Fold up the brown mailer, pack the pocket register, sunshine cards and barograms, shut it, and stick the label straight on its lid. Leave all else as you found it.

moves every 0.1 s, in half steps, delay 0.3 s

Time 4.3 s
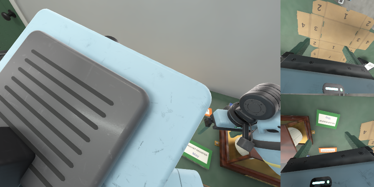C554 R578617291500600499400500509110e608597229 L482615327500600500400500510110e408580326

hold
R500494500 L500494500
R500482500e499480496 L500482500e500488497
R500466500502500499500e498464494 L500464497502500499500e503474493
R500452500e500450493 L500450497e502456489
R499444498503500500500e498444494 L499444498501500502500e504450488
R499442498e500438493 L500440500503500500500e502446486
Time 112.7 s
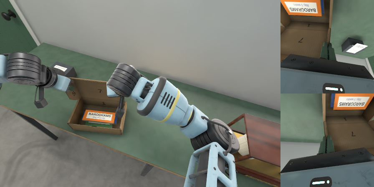C554 R491618333497589545400500492002e559596279 L436618339512589544404500526002e356558294

R489516471532504499500 L504518474532492497500e513516505
R491520471534498497500 L502520474534498501500
R491522471536498497500e510522479 L502524474536498501500
R491524471536498497500e510522479 L502526474536498499500
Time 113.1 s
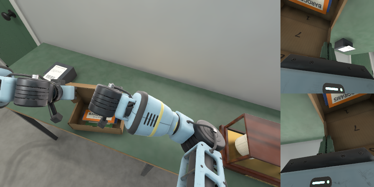C554 R489620329511579561402499519002e554601279 L437620334503579562400503501002e360560296

R491526473536496497500 L502528476536498499500
R492530475536496495500 L500530478536498499500
R492530477536496495500 L502532480534500499500
R492530479534496497500 L502532482534500499500
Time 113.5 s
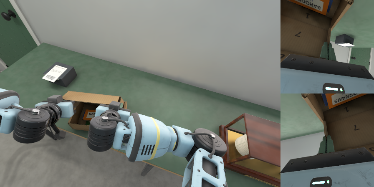C554 R488624323513559580402496519002e557606275 L436623329504559581400506501002e362567296

R492530481532498497500e496522482 L502532484532500499500
R493528485528498497500e493520487 L503530488528498499500e521564490
R493526489526496496500e496526476 L503528490526498498500e508572483
R493524489522496496500e497532470 L503526492522500498500e502568480
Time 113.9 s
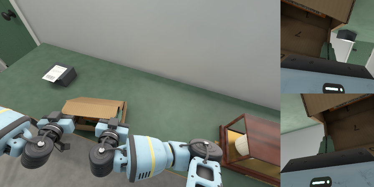C554 R488629318514534593402493517002e557613269 L436629324506534594400508503002e368578297

R493518491518496496500e496524476 L503520494516500501500e500554482
R491512495 L504514496508498501500e501532488
R492506499502496498500
hold
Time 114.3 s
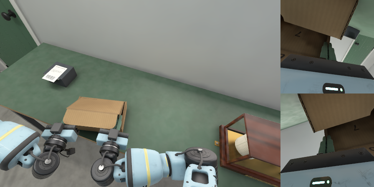C554 R488635316515513598402492516002e556618264 L436634321506513599401510505002e370591294

hold
R492502499498496498522 L504504500498500502522
hold
L502502502
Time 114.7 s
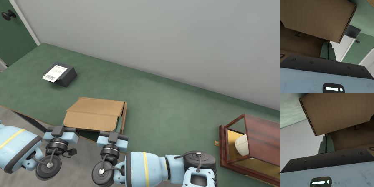C554 R488636315515508599402492516002e556620262 L436636321506508600401510505002e370595292

hold
R502500498500500500476 L498500498498498500476
R498498482e501514484 L498500480e493518491
R496498462e499528466 L496498462e488534483
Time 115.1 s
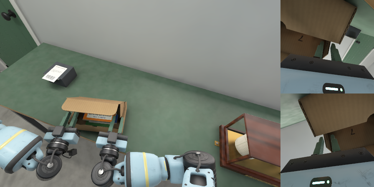C554 R487636315514509599401492514024e556620263 L436636321506508599401509506024e370595292

R493498450e496534458 L498496452e488540477
R496494456500498498540e502526460 L500494454500502502540e486536477
R501494486491484489500 L509488471491514513540e472514483
R509496515478466480500 L521478492480526526540e455490490
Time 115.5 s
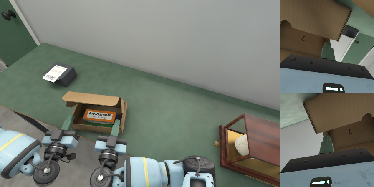C554 R486636310513509599401492514000e556623259 L436636316505509599401510505000e369599291

R525496532469452471500 L528468501471538537537e450454503
R539498531463444465500 L530464499466544543500e457420518
R549496528463442465500 L530460495466546543500e466398527
R552496521463444469500 L526464494468544541500e476392524
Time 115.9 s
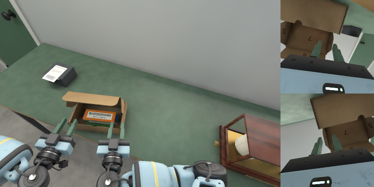C554 R487634308498519598400503498039e562620255 L439632311516520597402498517043e363602287

R547498514467450473500 L517470492471538537500e482398518
R539496504474458476500 L511472491475532530500
R532500499476464478500 L507478487475528528500
R530500503476466480500 L502478484475528528500
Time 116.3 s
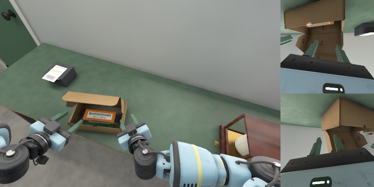C554 R497634314469548582413520455040e585592252 L444624310535549580417476551059e355583292

R525502514478466482500 L495480470473526529500
R520504524478468482500 L488480459469524529500e497418494
R519504526478470482500 L484482455467524529500e501420492
R519506532480470482500e482458544 L486478459469526529500
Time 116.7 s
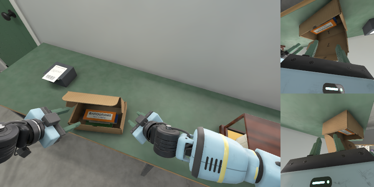C554 R504633315458566562432522430040e592575246 L446619306538570561437471572059e353565293

R516512547478470482500e473470557 L493476472475528528500
R514510563478470482500e462490568 L502468484480532526500
R509514573478470482540e453506575 L512466497480534526500
R504518588482472484540e438512586 L520462516479536528500
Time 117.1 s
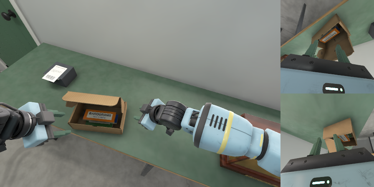C554 R508634320455578543450518415040e590566251 L443615298531586540455477586059e353548291

R498518603485472485540e422512594 L529454535479538528500
R479524600487476485528e405514597 L537456557478534526500
R458526592489478487500e390520593 L543462574482528522500
R433526575491484489500e385522581 L544470586486522517500
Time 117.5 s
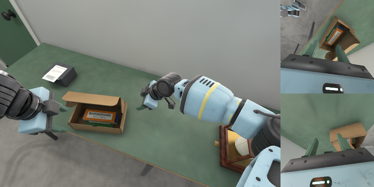C554 R510637338459589519474508404069e580566268 L446606299518597518485485598059e359538291

R408528551493490491500e386522567 L541480593487518515500
R392530528497494494500e396520550 L532496583491514513500
R389526514e409516535 L518512563
R402524503 L506520540
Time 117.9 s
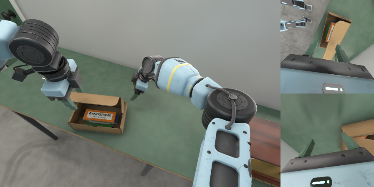C554 R498643356464593504489501401090e558570287 L455598315505600502507497600059e376537295

R426516499 L500512518
R456508502500500500500
R480506502
R494504501
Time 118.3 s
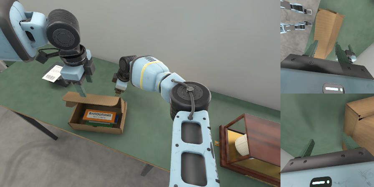C554 R476648359466594503491500400090e538574295 L459600327500600499511501599059e388541297

R500500500
hold
hold
hold
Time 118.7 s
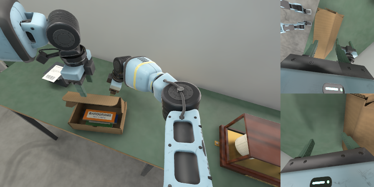C554 R472649359466594503491500400090e533576296 L459600327500600500511500599059e388541297

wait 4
R501514492500502500500 L498528504500502500500
R501526486500504500500 L498554502
R501524490 L497558486
L495542470
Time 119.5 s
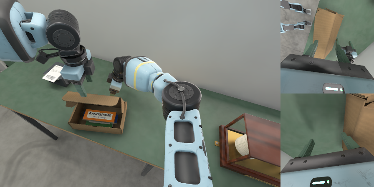C554 R472649359466594503491500400090e533576296 L459600327500600500511500599059e388541297

R498500498 L494540462
L494544462
L495552464
L495558466500502502497e494518505
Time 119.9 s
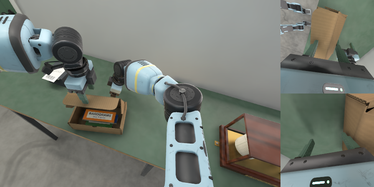C554 R473653357466594503490500401090e534577296 L458611325501600500512500599058e386546299

L496558474510500501500e496510502
L496548482522500498497
L497536492536500497500
L498528500546500496496
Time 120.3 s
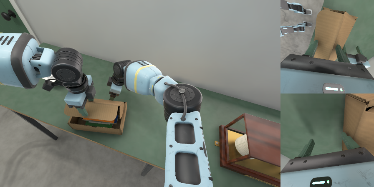C554 R472653357466594503490500401090e534577296 L457621317500600500512500599056e384550299

L500520504548500496500
L501514506546500494495
L501510510544500494500
L501508512542500496495
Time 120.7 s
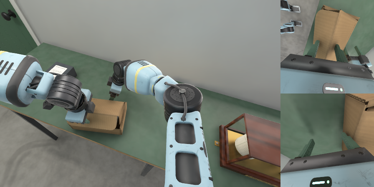C554 R472653357466594503490500401090e534577296 L457629314503597524512476596050e384548299

L501506514540500496500
L501504512536500497495
L501504510530500497500
L501506506522500498497
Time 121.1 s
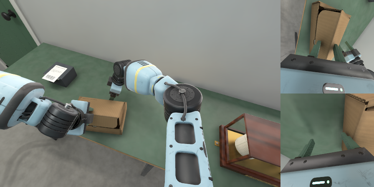C554 R472653357466594503490500401090e534577296 L457631315507585553510447584041e387548299

L498512502516500499500e522512500
L498518496510500499500
L497524494
L497524492498498502500
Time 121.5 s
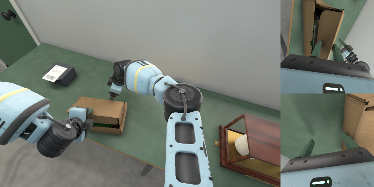C554 R472653357466594503490500401090e534577296 L457632316509572569509430571035e392551300

L500516496
hold
hold
hold
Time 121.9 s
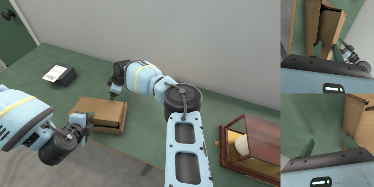C554 R472653357466594503490500401089e534577296 L457636314510568572508427568036e395554300

L497506494480500502518
L497512486462500506524
L497516486458500506500
L499520484464500503500
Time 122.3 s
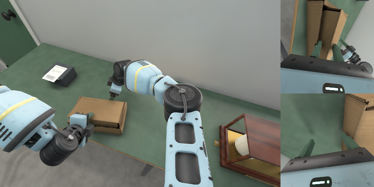C554 R472653357466594503490500401090e534577296 L457637313509570571509429570036e395555300

L499526486470500503500e488504501
L499530488472500503500e496508500
L499528492476500502500
L499526494480500502500
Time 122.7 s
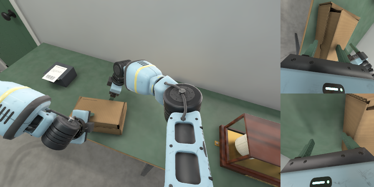C554 R472653357466594503490500401090e534577296 L456640311506586551511449585060e389554300

L500520496
L500512498
hold
R502496502500500500470 L500502500
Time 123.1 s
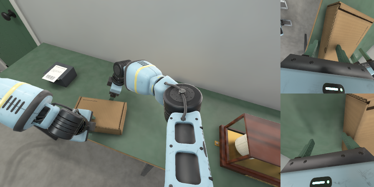C554 R472653357466594503490500401090e534577296 L456646309505594534512465593060e388556300

R513474509500498500500 L500474500
R523446514502492498500 L496440504500500500500
R520434504505468493500e508458503 L479420530510504497500
R511442489509440487500e496460504 L455424558521510492500
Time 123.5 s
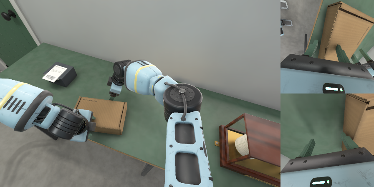C554 R473652357466594503490500401079e534577296 L456646309505594534512465593060e388556300

R502450482511424485500e490466505 L430440589535516485500
R498452482513422485470e488468503 L416454610543518482480
R500458480512422483500e488470503 L412464615544518482500
R500458480512420483500e488468503 L416464614546520482500
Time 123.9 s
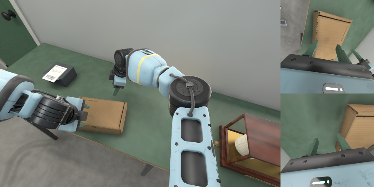C554 R476639357471596498521505402060e536570297 L450630317511589544515455588060e379547299

R500458480512420483500e490468503 L414464612546520482500
R498456480513420485500e494466501 L412462613546518482500
R492454475513422485500 L407468605544518482500
R483458465511426485500 L400480594541518484500
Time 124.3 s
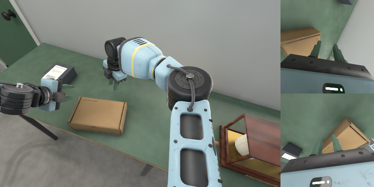C554 R476630353485599495572507431030e533563297 L432622342530567568517426566040e353548291

R459470448507444487500 L384504569531512487500
R440484435503468494500 L375528542519508490500
R440494439502486498500e480482502 L375550518510504495500
R456498456 L390558504
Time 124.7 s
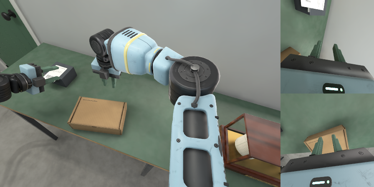C554 R474621347498600499598502480030e533556297 L412617363546540579514409538040e332561279

R480500478 L432556504
L471550507
L495534507
L498516502
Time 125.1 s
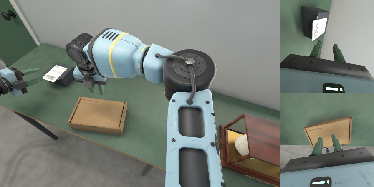C554 R463619335500600501600500490030e529552297 L387627367549534580512406532040e321577265

L500504500
hold
hold
hold
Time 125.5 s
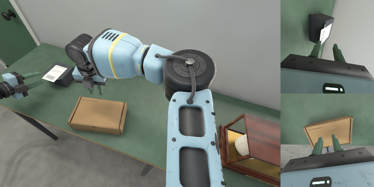C554 R463619335500600500599500490030e529552297 L385633368549534580512406532040e322585262

hold
hold
hold
L502498500
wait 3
L510518501500498500500
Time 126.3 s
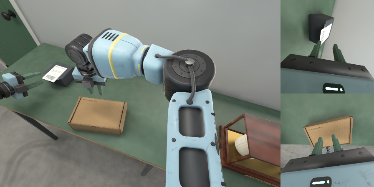C554 R463619335500600500599500490030e529552297 L385633368549534580512406532040e322585262

L520534504500496500500
L521538514500496500500
L517524527
L511512531
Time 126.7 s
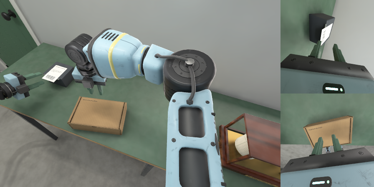C554 R463619335500600500599500490030e529552297 L386635368549534581512406532040e322586263

L507506529
L502502520
hold
hold
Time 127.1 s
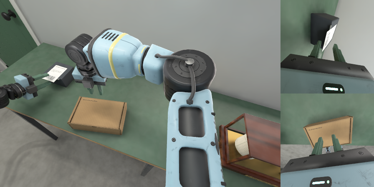C554 R463619335500600500599500490030e529552297 L390640373547533581511406532040e327592267

L500500498500498500460
hold
L500500500
hold
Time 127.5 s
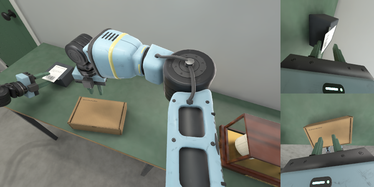C554 R463619335500600500599500490030e529552297 L390640375547533582511406532040e329592268

hold
hold
hold
hold
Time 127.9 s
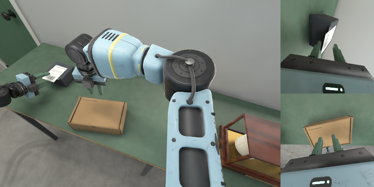C554 R463619335500600500599500490030e529552297 L390640375547533582511406532039e329592268

hold
hold
hold
hold
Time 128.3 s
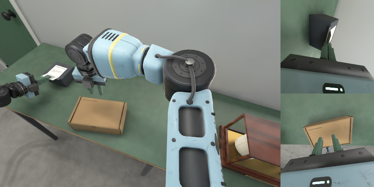C554 R463619335500600500599500490030e529552297 L390640375547533582511406532000e329592268

L500468500
L500438500
L504420498
L513424491
L542444472500498500500e495430513
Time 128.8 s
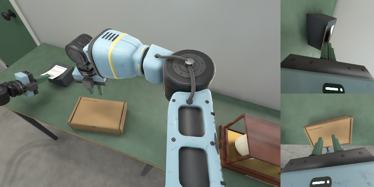C554 R463619335500600500599500490030e529553297 L390635375546533582511406532000e328590269

L574468449500494500500e505450516
L596488431498492500500
L607496422498492500500
L613504419500492502500
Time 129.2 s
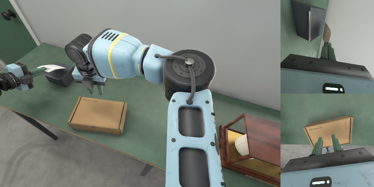C554 R463619335500600500599500490030e529552297 L396622370546533583510406532000e325574271

L613504421500490500500e553518549
L613500421500490500500e568522556
L611500421500490500500e582528557
L613500419500492500500e596536557
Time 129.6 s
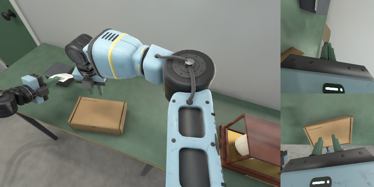C554 R463619335500600500599500490030e529552297 L419621354540534585509406533000e331572277

L611500419502492500500e610540554
L601504424500492500500e615544544
L590504433500492500500e611542530
L565510448e586536516
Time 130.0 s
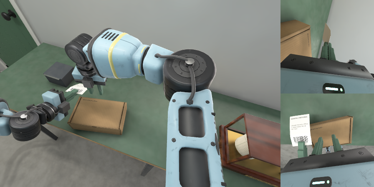C554 R463619335500600500599500490030e529552297 L443621336535534587506406534000e348578289

L541514464502498500500e557528505
R498500500 L520512480
L509506491
hold
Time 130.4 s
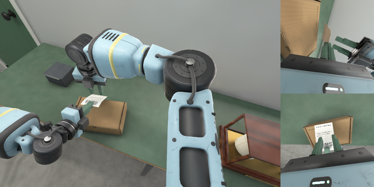C554 R463619335500600500599500490030e529552298 L459622324531534589505406534000e369587296

hold
hold
hold
L504516498500494500500
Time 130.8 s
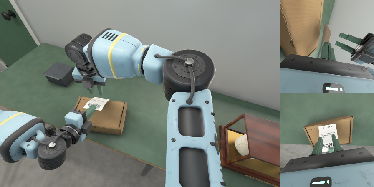C554 R463619335500600500599500490030e529552297 L462624321530533589505406534000e374589296

R500504500 L507532491500490500500
R502526498 L505538486
R504548498500502500500 L500536482
R504562496 L496538482
R504564496500502500500 L497538484e505518493
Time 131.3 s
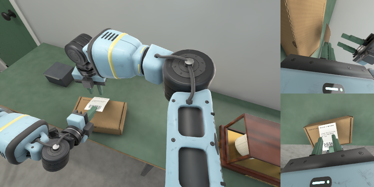C554 R462619335500600500599500490030e529553297 L462627321527533590503406534000e376592295

R504556498 L499540488
R504546498500502500500e496518500 L499534492
R502540498 L500522496
R500534500 L500508498
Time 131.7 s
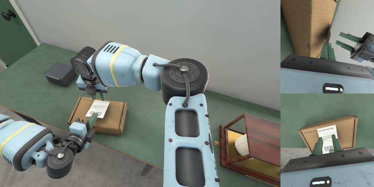C554 R463631334500600500599500489030e529559298 L462636317526534590503406534000e378597293

R500530500
R500524500
R500518500
R500514500
